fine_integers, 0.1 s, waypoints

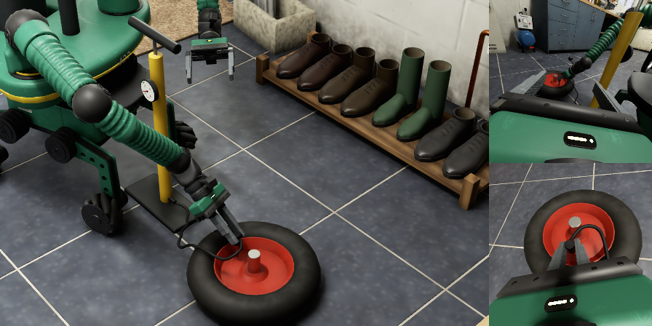R 648 -161 120, 69 -4 -72, -6 -100 0, 21. L 386 162 368, 49 -85 -19, -87 -49 -8, 110. Camera 1400 -1525 1606, -37 69 -62, 88 47 0
64784,-16138,12038,28932,-809,11680,2051,38608,16198,36809,17338,-10988,15067,11000

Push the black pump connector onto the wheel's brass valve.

64857,-16113,12179,28995,-736,11615,14,38601,16199,36847,17332,-11005,15083,11000
